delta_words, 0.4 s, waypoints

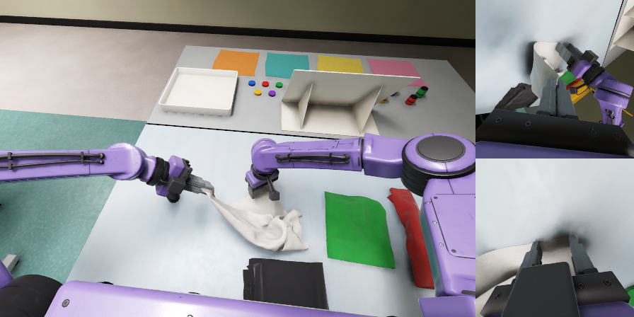R 76 666 338, 0 100 0, 89 0 46, 50. L -89 520 273, 74 67 5, 54 -64 54, 6. Base. Head 6 54. Camera 684, 0 81 58, 100 0 0

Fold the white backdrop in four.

R down 6 L right 0 tipaway 0 close 6 B500500500
